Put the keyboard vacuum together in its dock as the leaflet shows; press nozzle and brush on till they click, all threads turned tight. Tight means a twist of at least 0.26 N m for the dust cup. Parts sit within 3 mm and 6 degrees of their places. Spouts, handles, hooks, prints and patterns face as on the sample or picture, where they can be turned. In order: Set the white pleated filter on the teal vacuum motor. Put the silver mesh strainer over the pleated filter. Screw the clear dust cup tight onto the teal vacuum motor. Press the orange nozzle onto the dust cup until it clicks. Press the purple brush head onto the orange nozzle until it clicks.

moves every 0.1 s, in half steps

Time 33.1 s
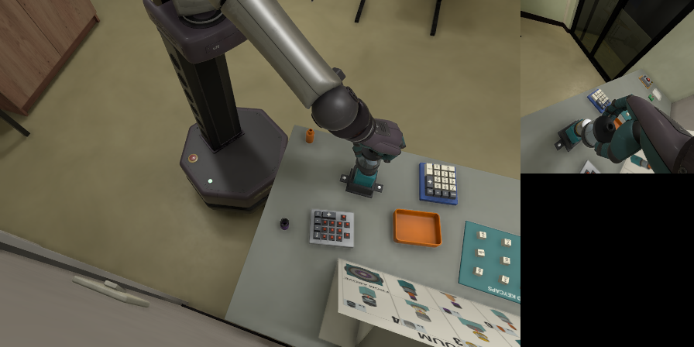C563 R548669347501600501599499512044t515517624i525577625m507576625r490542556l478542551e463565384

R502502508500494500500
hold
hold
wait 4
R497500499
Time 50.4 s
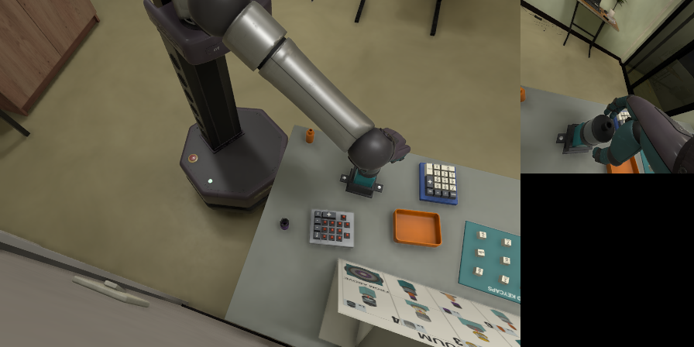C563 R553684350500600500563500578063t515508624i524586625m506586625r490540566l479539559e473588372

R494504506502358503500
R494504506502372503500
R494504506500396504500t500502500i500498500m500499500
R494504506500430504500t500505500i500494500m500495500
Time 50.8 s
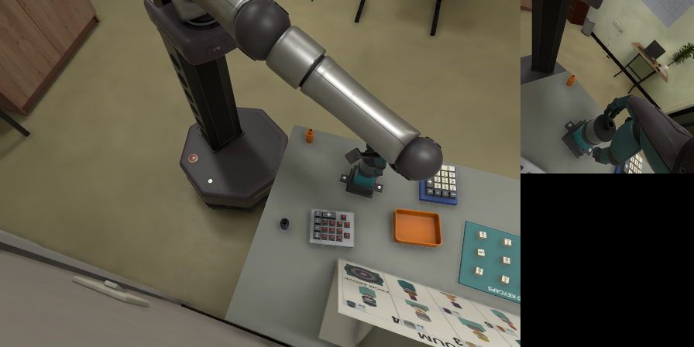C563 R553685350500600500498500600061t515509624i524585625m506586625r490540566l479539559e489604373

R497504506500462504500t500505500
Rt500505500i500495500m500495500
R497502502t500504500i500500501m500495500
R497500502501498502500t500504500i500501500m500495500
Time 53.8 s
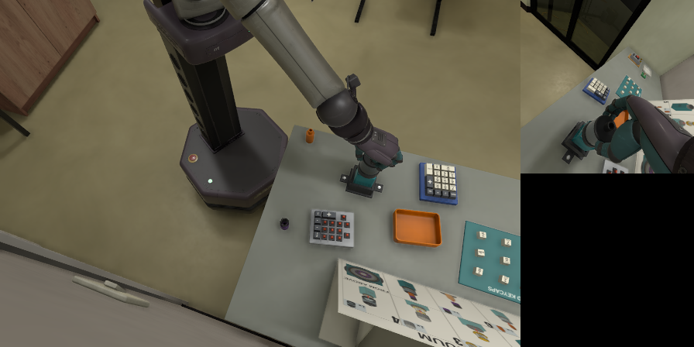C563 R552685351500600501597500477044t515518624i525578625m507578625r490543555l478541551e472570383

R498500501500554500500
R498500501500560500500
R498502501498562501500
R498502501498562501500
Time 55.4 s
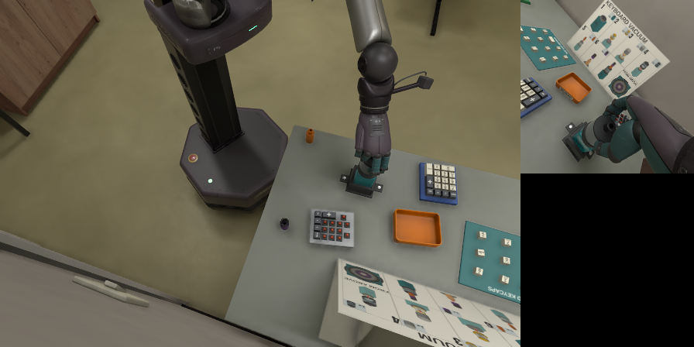C563 R552685351502600501496501400044t517517624i524578625m507577625r490543555l478541551e531598458

R497502499499564503500
R496502500498564501500
R496502500498564501500t502532491i498486498e513582495
R496502500499564503500
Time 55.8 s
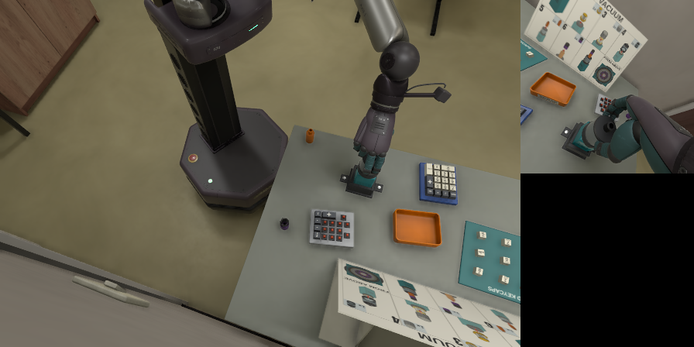C563 R553685352502600500461501408044t516518624i524578625m507577625r490543555l478541551e533613460

R495502499499562503500
R495502499499562503500
R495502499500564500500
R495502499500564500500
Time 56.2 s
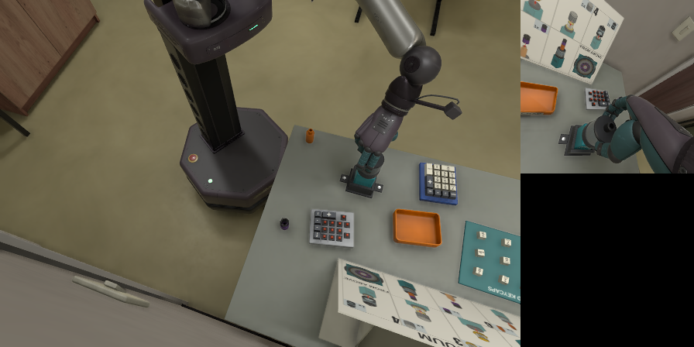C563 R553685352501600499431500427044t515518624i524578625m507577625r490543555l478541551e535620455

R495502499501564502500
R496502500501564502500
R496502500501564502500e498518429
R496502500501564502500
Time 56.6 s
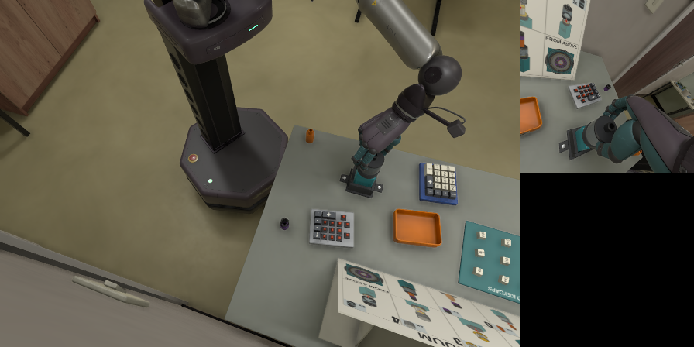C563 R553686351501600498410500456044t513518624i524578625m507578625r490543555l478541551e535622445

R495502499501564502500
R495500499501564502500
R493500500503564501500t509532491m499483495
R494500501502550499500
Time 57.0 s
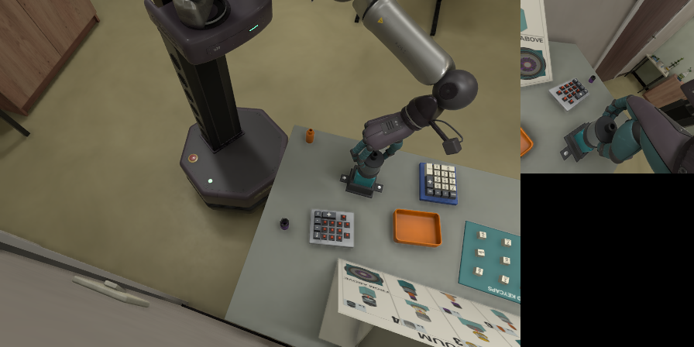C563 R553686351500600498400500490044t510518624i524577625m507578626r490543555l478541551e534623432

hold
R494500501500514500500t514532491m498482495
hold
R497498502500500500500t516533491
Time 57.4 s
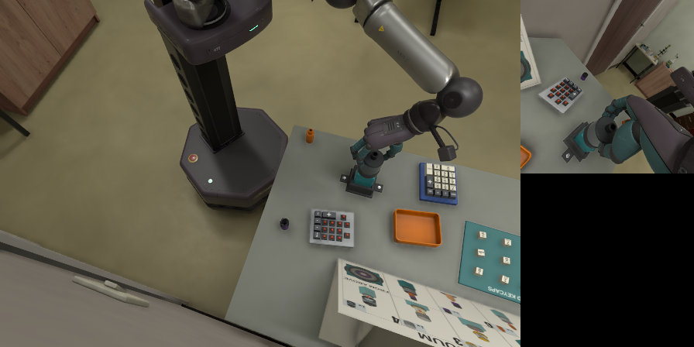C563 R553686351500600498400500502044t508518624i525576625m508579626r490543555l478541551e533623428

hold
Rt517533490i497487498
hold
hold
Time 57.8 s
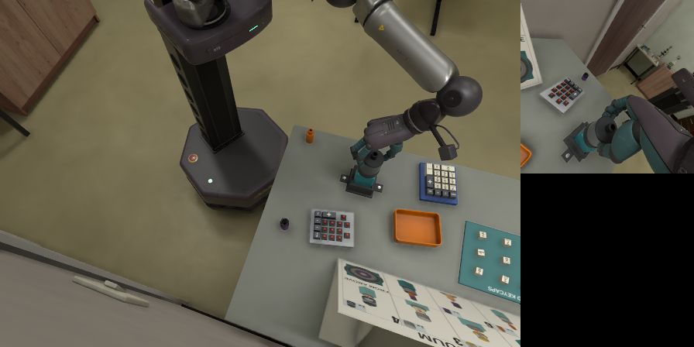C563 R553686351500600498400500500044t511518624i525576625m507578626r490543555l478541551e533623429

hold
Rt512524495i497491499m498487497
R496496500t503507499i499497499m499496499
Rt499499500i500501500m500501500
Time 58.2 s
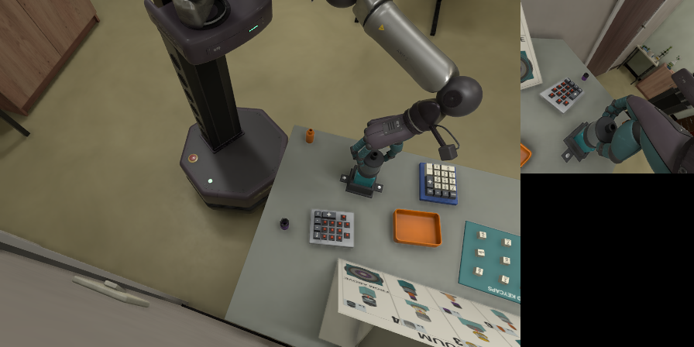C563 R553686351500600498400500500045t512517624i524577626m507579626r490543555l478541551e533623429

R497496502t499497500i500503500m500503500
Rt500494500i500505500m500505500
Rt503488500i500512500m500511500r500499502l501498503
Rt503491500i499507500m499506500r500498506l501498505
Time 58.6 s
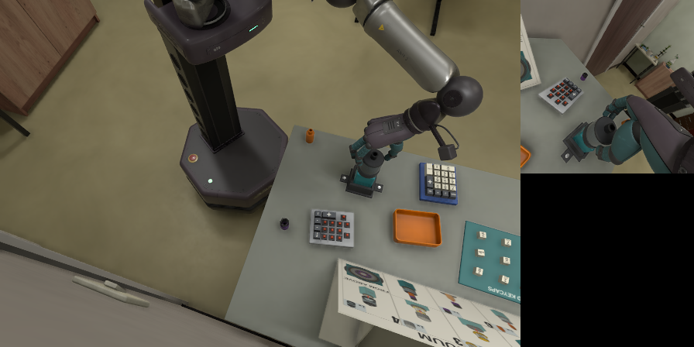C563 R553685351500600498400500502058t511510624i525583626m507585626r490543556l478541551e533623428

Rt503496500m499501500r500499504l500499504
R498490501t502501500r500499506l500500502
R498474504r500499505l500500502
R498468504r500499505
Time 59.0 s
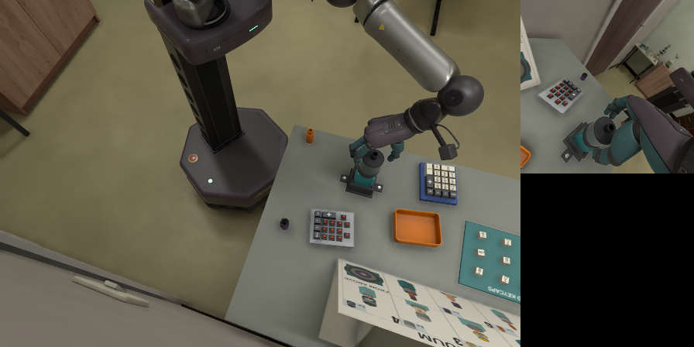C563 R553684351500600498400500502064t515507624i524587626m506586626r490541563l478540556e533622428

R495474503r500500502e497464499
Rr500500501l500500502e494452490
Re491446484
R498498501e487448482
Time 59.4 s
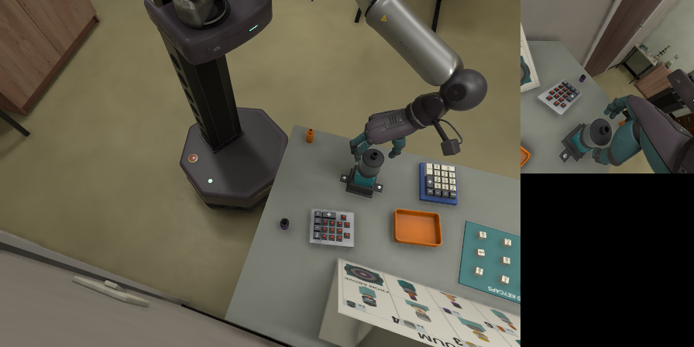C563 R553681352500600498400500502064t515507624i524587626m506586626r490540566l478539558e532615428

Rl501500501e488456479
Re486458476
R498496504t500505500i500496500m500495500e484456477
R495480524496494500500t500512500i500489500m500488500l500500501e490444519
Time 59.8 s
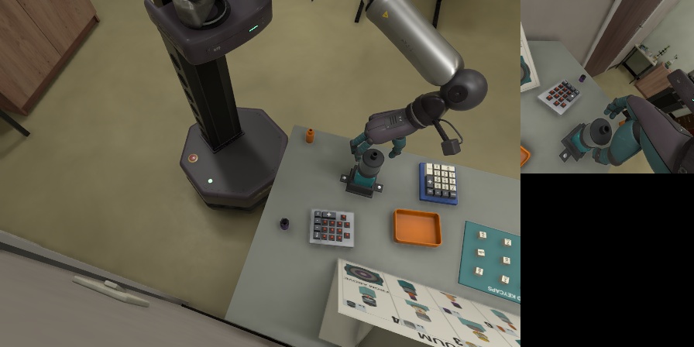C563 R553681352500600498400500502062t515508624i524586626m506585626r490540566l479539559e530607424

R492464551490486499500i500489500e501434569
R491462588483478498500t500506500i500497500m500497499
R486472616478472499500t500501500i500497500m500498500
R475492628475466496500t501506499i500495499m500495499l500500499
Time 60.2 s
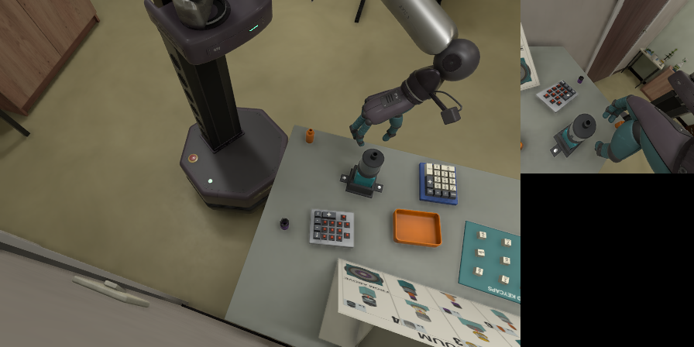C563 R552676363501600490400501492044t515518624i524577626m506576625r490540566l478539560e530595441

R459508625472464495500t501517496i499489498m500488497r500500497l500500497
R436526613471462494500t500503500i500498500m500498500r499500500l501500500
R415540600473464493500t499495501i500503501m500504501r500500501
R396552583474466492500
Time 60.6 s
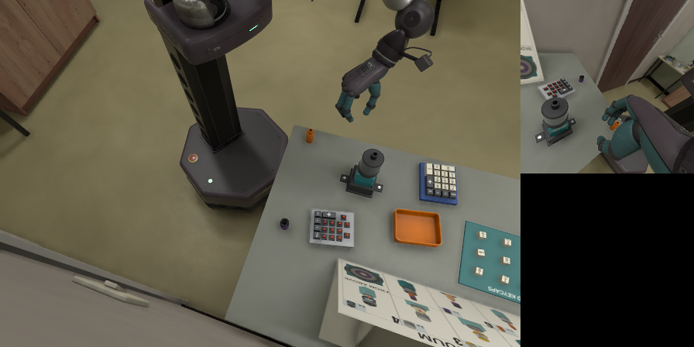C563 R544679382509597475405501470032t515524624i523572625m506571625r490540565l479539559e523587471

R385560569477468492500l500500501
R380566556479470491500
R379570547481472490500
R388572537481472490500
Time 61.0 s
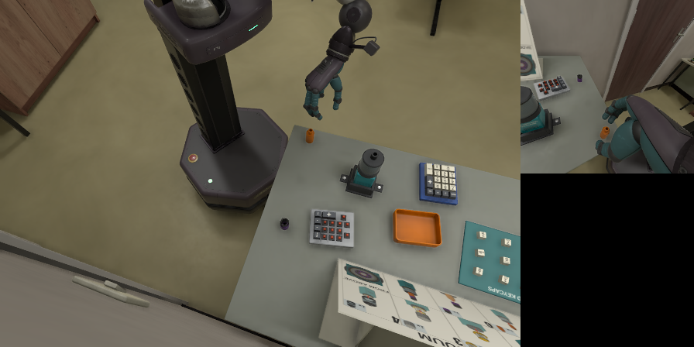C563 R526690393519592466412501453039t514519624i523574626m506574625r490540566l479539560e515588490

R400570528480472489500
R430560515481472488500
R458548503484474488500
R481530499491482492500
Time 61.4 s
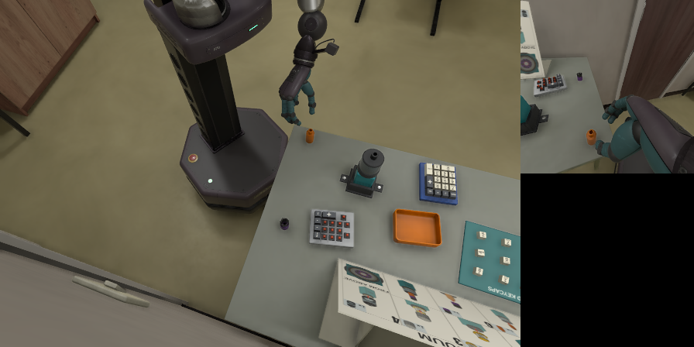C563 R513701396531586460421501439039t514519624i523574626m506574625r490540566l479539560e513598500

hold
R497504499
hold
hold
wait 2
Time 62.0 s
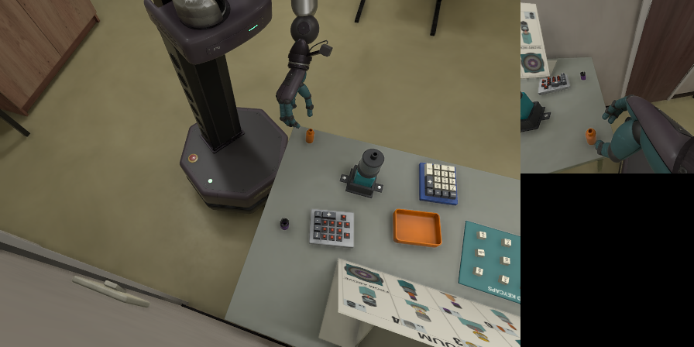C563 R513703396534585460423501436039t514519624i523574626m506574625r490540566l479539560e513601501

R499500498
hold
hold
R499500498
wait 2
R501510495
R507520492
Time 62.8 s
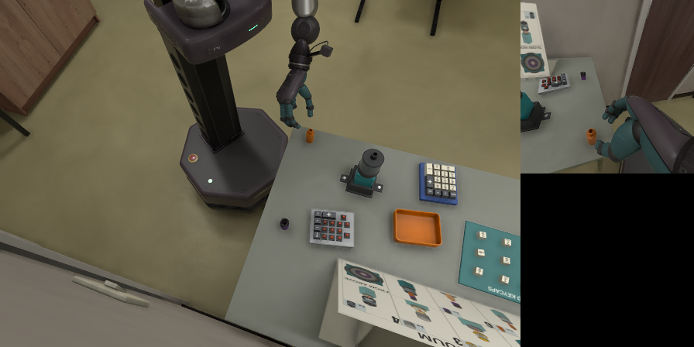C563 R513703395534585460423501436039t514519624i523574626m506574625r490540566l479539560e513602501

R513536483498500501500
R520544479497498499500
R519546477
R517542481t501506500i500494500m500495500
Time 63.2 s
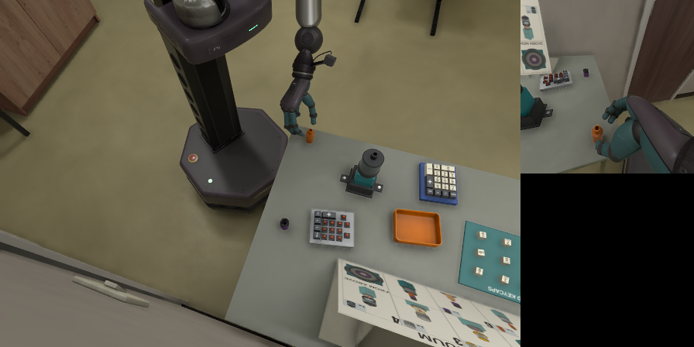C563 R516710392535584459423500436039t514519624i523574626m506574625r490540566l479539560e517609499

R513532486
R507524489i500494500m500495500
R503514494t500504500i500494500m500495500
Rt500504500i500494500m500495500
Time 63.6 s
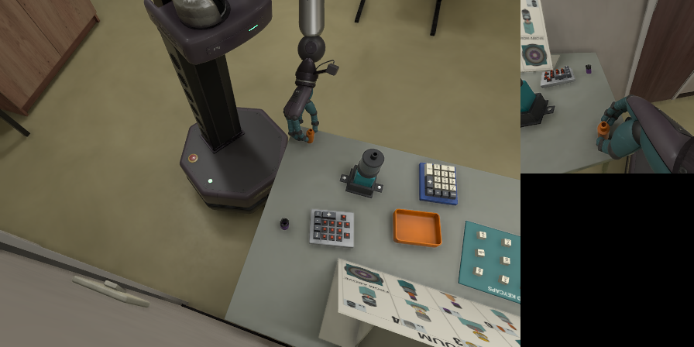C563 R518714390535584459423500436027t515525624i523567626m506568625r490540566l479539560e519614497

Ri500494500m500495500
Rt500504500i500494500m500495500
Rt500499500i500499500m500495500
Rm500494500
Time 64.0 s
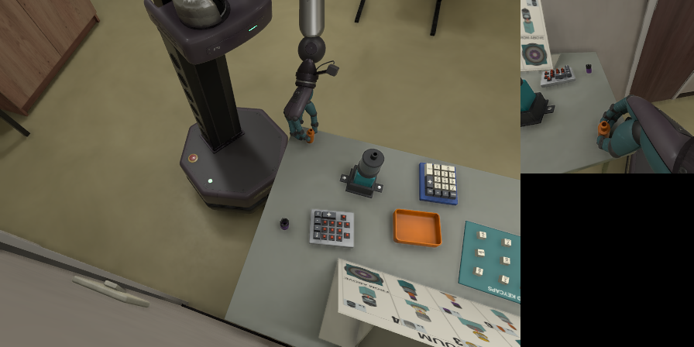C563 R518715390535584459424500436020t515527625i524562626m506562626r490540566l479539560e519614497

Rt500506499i500495499m500498499
Rt501515497i499492498m500497498r500500498l500500498
Rt501517495i499492497m500497497r500500497l501500497
Rt501515496m500495497
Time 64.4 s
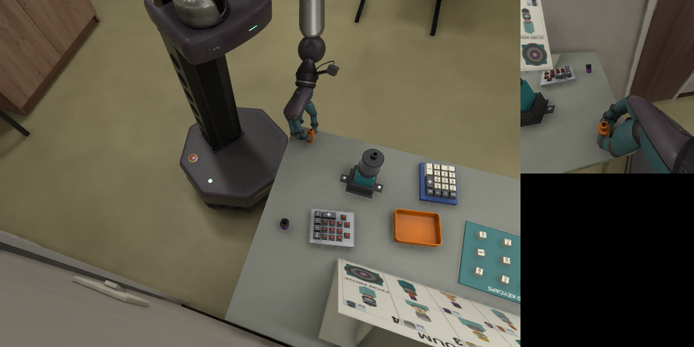C563 R518715390535584459424500436017t515529624i524561626m507562625r490540564l479539558e519614497

R501490497500498500500t501515496i498490497m499493497r500500497l501501497
R502476496500494500500r500500497
R514456492500490500500t502516496l500500498
R532440484500484500500r500500497l500500498
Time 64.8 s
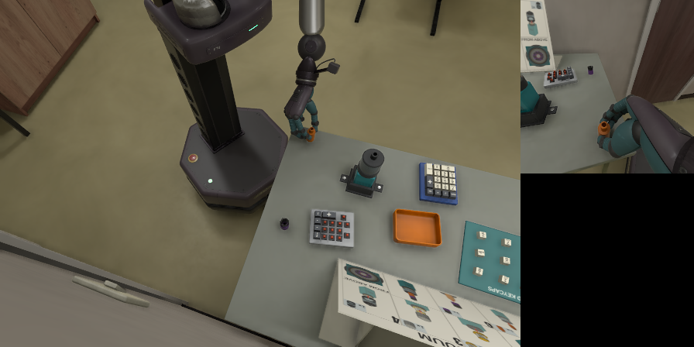C563 R519712390536584460425500434017t515528624i524560626m506561625r490540561l479540555e519611496

R553426472500480500500t502517495l500500498
R569418460500476500500i499490497r500501497l500501498
R574412448499474498500t502518495l500501498
R570408437499474498500i498489496m500493497l500501498
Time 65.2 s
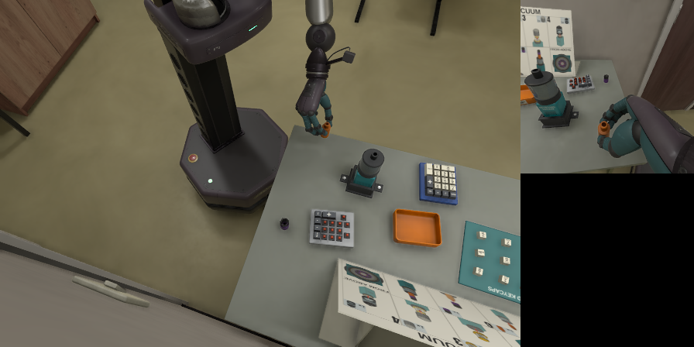C563 R529699384540585465434500425017t515529624i524560626m506561625r490541558l479541553e519599491

R558404425499474498500m500492497r499501498
R547402417500476500500t503519494l500501499
R541402414499478498500r500501499
R534404411499480498500t503520494i498489496r500502499
